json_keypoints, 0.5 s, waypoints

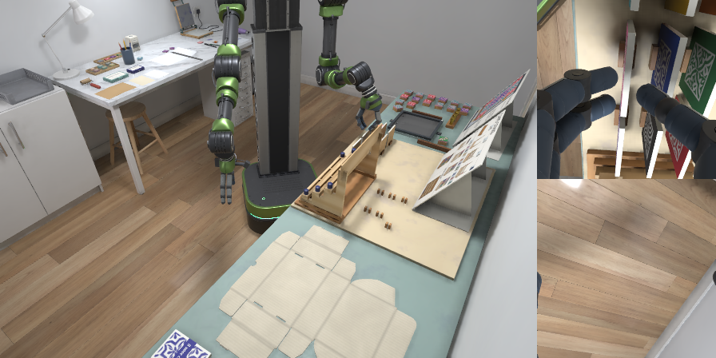R 691 -326 42, 19 -3 -98, 96 -22 19, 126, tips 0 -75 146, 12 74 147, -12 74 147. L 465 298 122, 0 0 -100, 71 71 0, 14, tips 0 16 145, 12 -15 146, -12 -15 146. Base. Camera 1759 -322 914, -78 11 -61, 16 99 -3
{"right": {"points": [668.9, -321.8, 159.7, 621.4, -309.7, 28.0, 761.1, -342.1, 55.7], "thumb": [0.0, -74.9, 145.6], "index": [11.5, 73.6, 146.7], "middle": [-11.5, 73.6, 146.7]}, "left": {"points": [464.7, 298.2, 241.9, 477.0, 309.9, 121.9, 452.8, 285.8, 121.9], "thumb": [0.0, 16.2, 145.3], "index": [11.5, -15.0, 146.4], "middle": [-11.5, -15.1, 146.5]}, "base": [0.0, 0.0, 0.000]}

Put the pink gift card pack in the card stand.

{"right": {"points": [669.1, -321.8, 159.5, 621.5, -309.7, 27.9, 761.3, -342.1, 55.5]}, "left": {"points": [465.4, 297.2, 209.2, 477.9, 310.0, 89.3, 453.6, 285.7, 89.1], "thumb": [0.0, 16.0, 145.6], "index": [11.5, -15.4, 146.4], "middle": [-11.5, -15.4, 146.5]}}
